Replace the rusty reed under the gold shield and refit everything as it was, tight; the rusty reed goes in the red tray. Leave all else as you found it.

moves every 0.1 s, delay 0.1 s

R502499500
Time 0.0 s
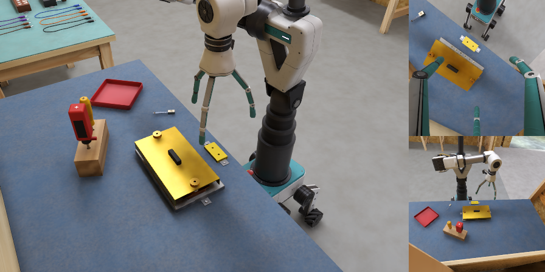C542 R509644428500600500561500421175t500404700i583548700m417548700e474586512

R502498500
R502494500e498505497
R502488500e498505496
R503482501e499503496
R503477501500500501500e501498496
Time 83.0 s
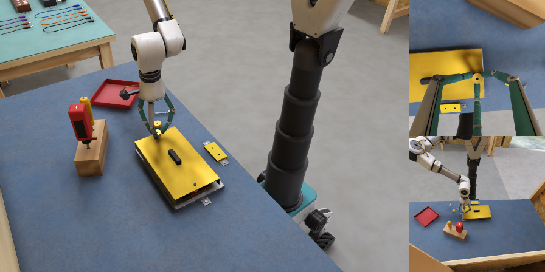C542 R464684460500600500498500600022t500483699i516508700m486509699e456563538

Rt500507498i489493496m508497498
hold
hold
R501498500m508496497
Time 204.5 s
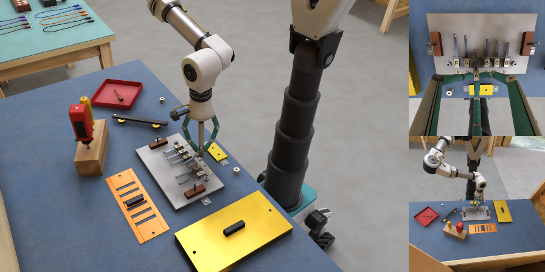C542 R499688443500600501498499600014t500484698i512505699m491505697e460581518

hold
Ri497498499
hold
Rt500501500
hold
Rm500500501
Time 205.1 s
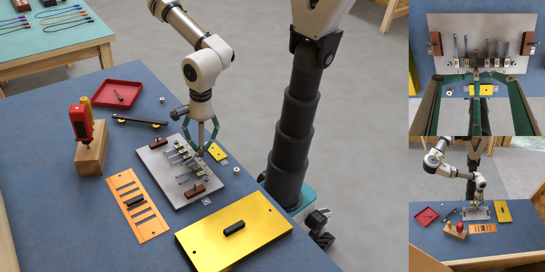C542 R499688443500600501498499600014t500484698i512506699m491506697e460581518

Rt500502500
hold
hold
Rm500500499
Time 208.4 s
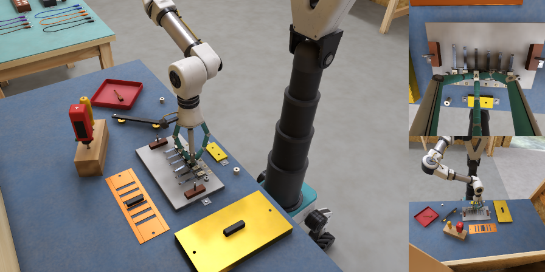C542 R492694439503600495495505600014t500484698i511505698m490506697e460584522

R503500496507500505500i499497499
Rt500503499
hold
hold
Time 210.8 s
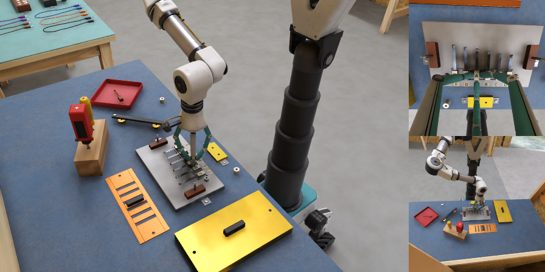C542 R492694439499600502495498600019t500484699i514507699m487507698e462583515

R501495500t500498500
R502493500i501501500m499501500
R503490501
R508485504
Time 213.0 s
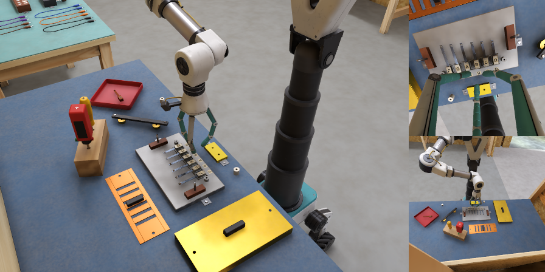C542 R491685449500600500537500593034t500477699i520512699m480512699e458581531

R458485536501570500500
R458485536501570500500e500495552
R458487536501570500500e502494549
R458490536500570500500e504493548
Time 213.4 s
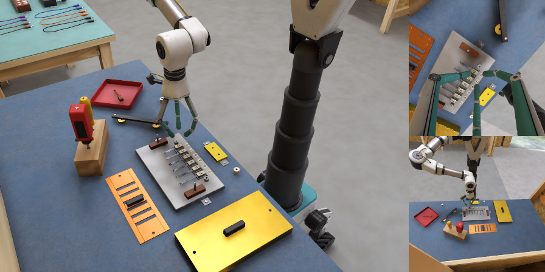C542 R479681459500600500587500550034t500477699i520512699m480512699e458580544

R458495536500570500500
R457500536500571500500
R458504536501571500500
R457505536501571500500
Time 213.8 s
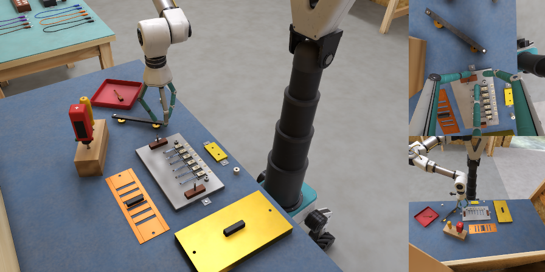C542 R466679471501600499597499475034t500477699i520512699m480512699e460579559

R457505536501570500500
R458506536500570501500e509497530
R463511532500569501500
R470517526500566501500
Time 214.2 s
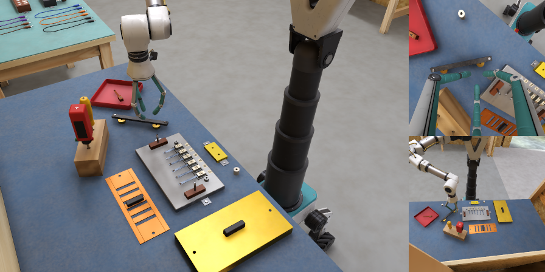C542 R452681483501600500551499414034t500477699i520512699m480512699e463580570

R481521516500555500500
R491520509501542500500
R497514503500525500500
R500506500500513501500
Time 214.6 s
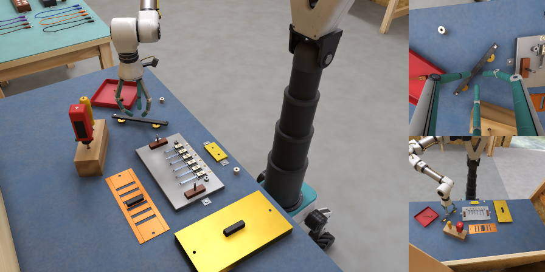C542 R444687490501600500488500401034t500477699i520512699m480512699e465581573

hold
R502499500
R502499500500500500500
hold
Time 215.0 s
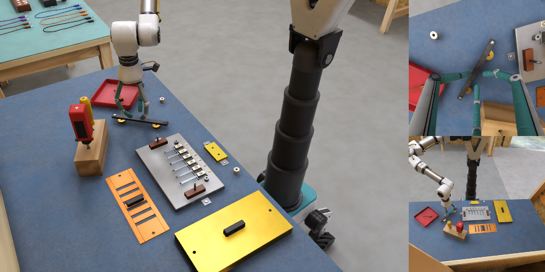C542 R443689490500600500477500403034t500477699i520512699m480512699e465583573

hold
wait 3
R502506500500499500500
R502513501
R503519501501499500500
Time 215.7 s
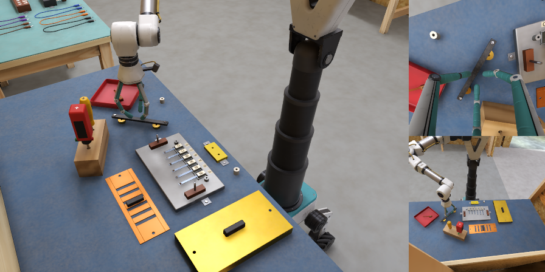C542 R443691490500600500477500403034t500477699i520512699m480512699e465583573

R502519500
R502513500
R502507500
hold
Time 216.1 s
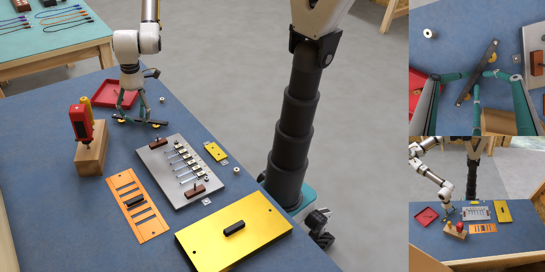C542 R444696491500600500478501402034t500477699i520512699m480512699e465586571

hold
hold
Rt500502500i498499500m502499500
Rt500504500i496498500m504497500
Rt500504500i496498500
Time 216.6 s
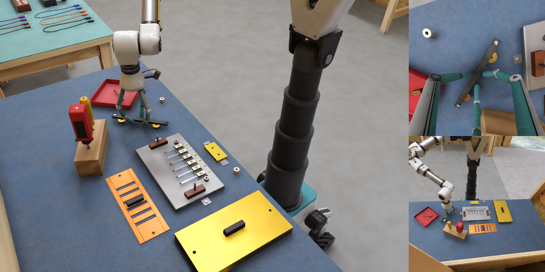C542 R444697491500600500478500402031t500478699i519511699m481511699e465586571

Rt500504500i496498500m504498500
Rt500499500i496497500m504498500
Rt500499500i496497500m504498500
Ri496497500m504497500
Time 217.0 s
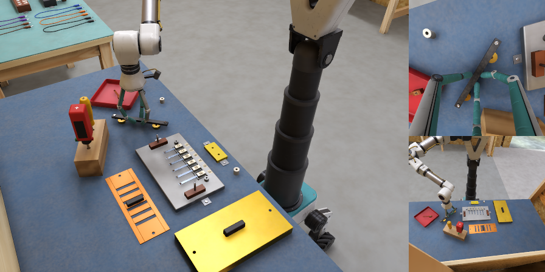C542 R444697491500600500478500402022t500480699i514508699m486508700e465586571

Ri496498500m504497500
Ri496497500m504497500
Ri496497500m505497500
Ri495497500m500500499
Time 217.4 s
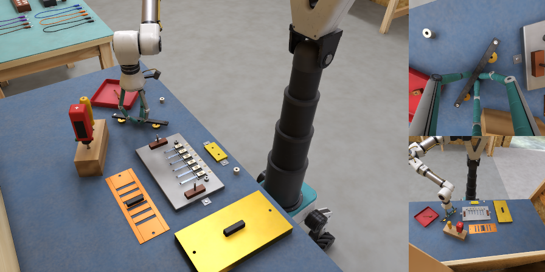C542 R444697491500600500478500402015t500478700i509505700m491505700e465586571

Ri495497500
Rt500501500i495497500m498501500
Rt500504499i496496498m505497499
Rt500509497i490493494m512493496
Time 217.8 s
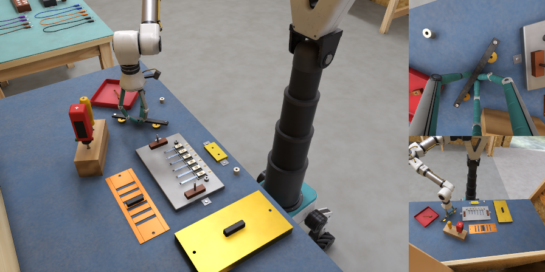C542 R444697491500600500478500402014t500478700i505504701m490506699e465586571

Rt500514495i485490491m517490493
R501497500t500515495i484490491
R501490500t500514496i485489492m515491493
R501482500
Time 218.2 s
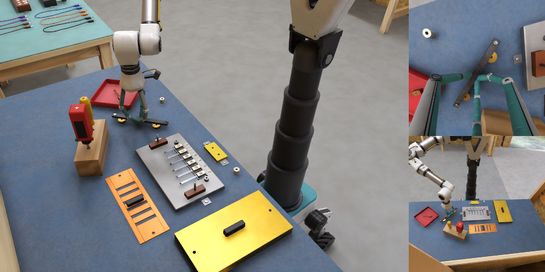C542 R444696491500600500478501402008t500480699i503504699m495504698e465586571

R501475499i486489493
R502470499
R502469499
R502468500500499500500e499485507
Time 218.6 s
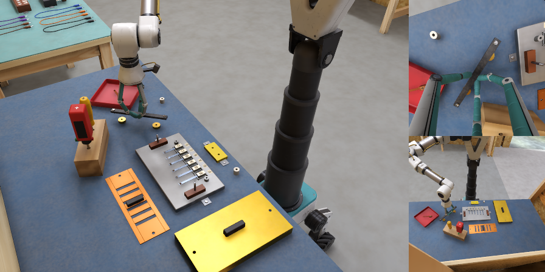C542 R443689491500600500478500402008t500480699i504504699m495504698e465584573

R501468500500497500500
R503467499500493500500
R509467493500479500500
R518469484500463501500
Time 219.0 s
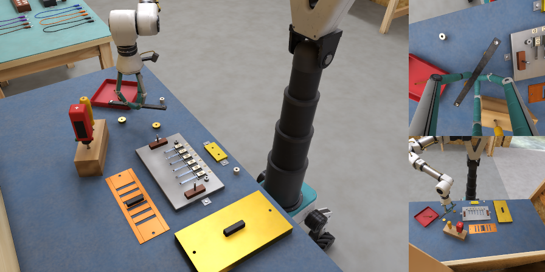C542 R444680490500600500482500402008t500480699i504504699m495504698e465579575

R533480470500448501500
R547492457500440501500e490504468
R556502447500435501500e488508457
R560506444500434501500e488509448
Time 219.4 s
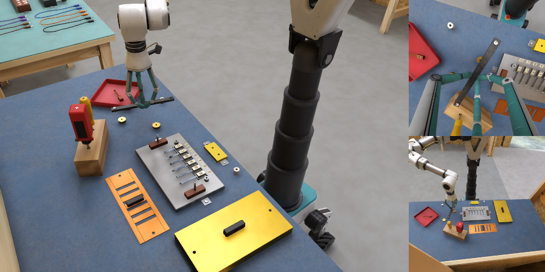C542 R453674481499600500537500407008t500480699i504504699m495504698e463578571

R561508444500433501500e490511444
R561508444500433501500e492509440
R561508444500433501500e495508436
R560508444500433501500e498506433
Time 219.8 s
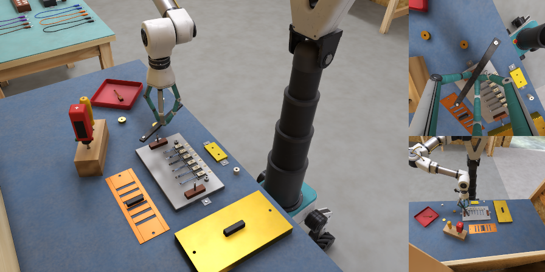C542 R472677462499600499590501456008t500480699i504504699m495504698e459581553

R557512449500434501500
R550516455500437501500
R535521469500447501500
R521522482500460501500
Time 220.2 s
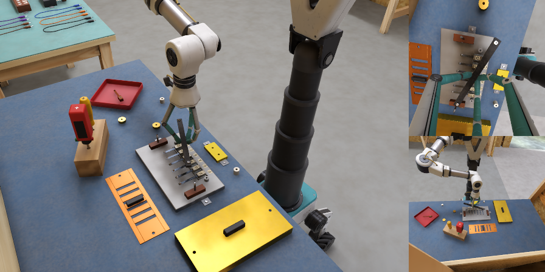C542 R489682445499600499596502527008t500480699i504504699m495504698e459583531

R509517493500476501500
hold
hold
hold
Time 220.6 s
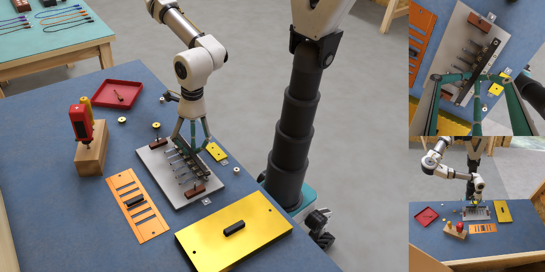C542 R492687442498600499585502552008t500480699i504504699m495504698e460586524

hold
hold
hold
hold
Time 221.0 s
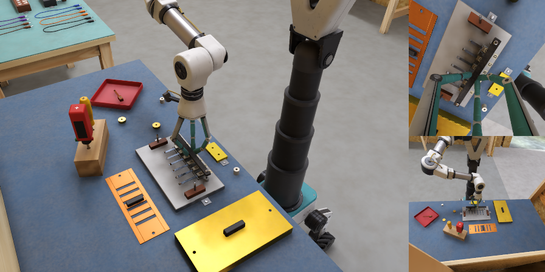C542 R492687442498600498585502553008t500480699i504504699m495504698e460586524

hold
hold
hold
R501502501499500500500
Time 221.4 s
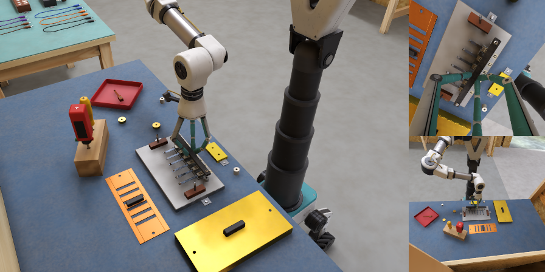C542 R492687442498600498585502553008t500480699i504504699m495504698e460586524

R501505502499499499500
R501508503
R500508503499499499500
hold
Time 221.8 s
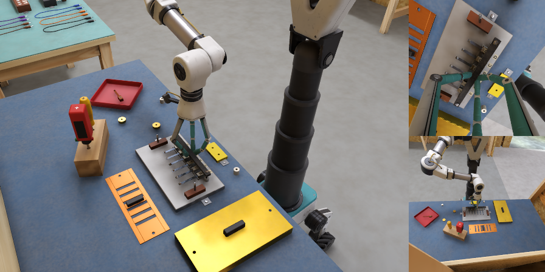C542 R492689443499600498585502553008t500480699i504504699m495504698e460587525

hold
R501499500499500500500
hold
hold
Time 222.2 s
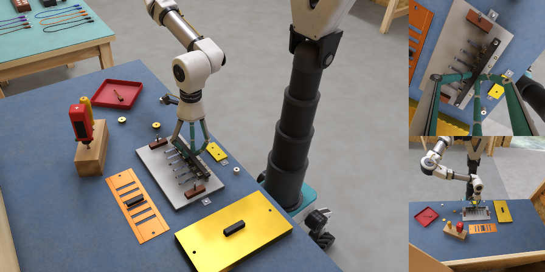C542 R492691443500600497584502553008t500480699i504504699m495504698e461588526

hold
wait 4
R502499499500501500500
R502500499
R502501499
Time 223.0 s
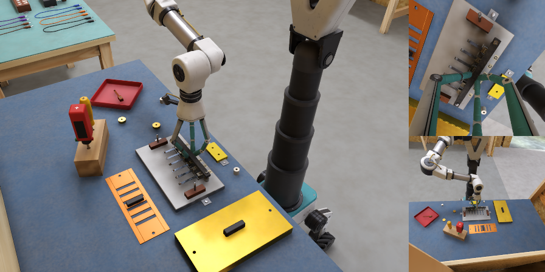C542 R492691443500600496585502553008t500480699i504504699m495504698e461588526

R501502499
R501502499
R501502500
R502501500
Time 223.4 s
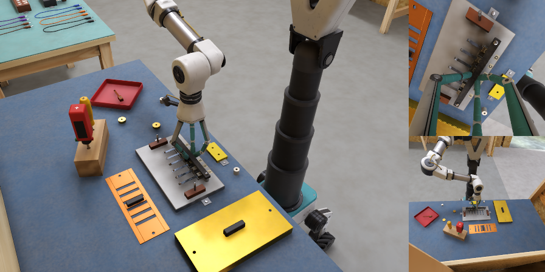C542 R492692443500600496585502553008t500480699i504504699m495504698e461588526

R502501500
R502501500
R501501500
R501501500
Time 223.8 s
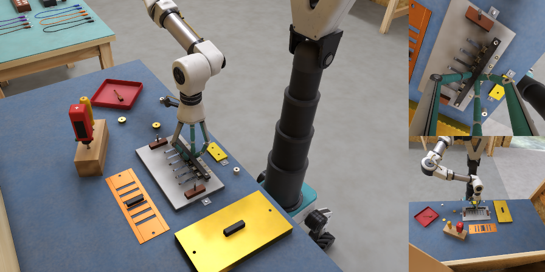C542 R492693443500600496585502553008t500480699i504504699m495504698e461589526

R501501500
R502501500
R502501500
hold
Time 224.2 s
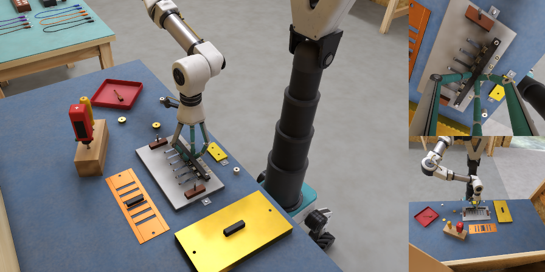C542 R492693443500600496585502553008t500480699i504504699m495504698e461589526

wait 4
Rt500507498i493494497m507495497
Rt500501500i500500501m500500501
R501499500t500499500i501500500m499500500
R501498500t500499500i501501500m499501500
R501495500t500498500i502501499m498501499
R501491500t500498500
R501485499t500491500i512506500m488506500
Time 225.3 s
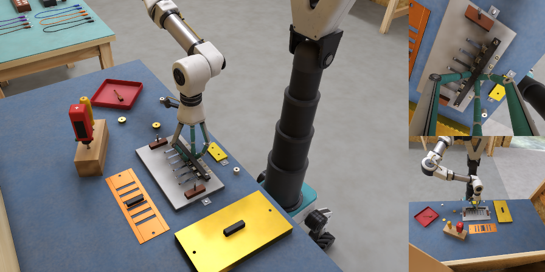C542 R492693443500600496585502553014t500477699i506506699m493506699e461589526

R501477499t500486500i520510500m482509501
R497466499500503500500t500483500i522511500m480511501
R489456499500505500500t500484500i519509500m482510500e492472508
R473451500501507500500t500486500i514507500m486508500
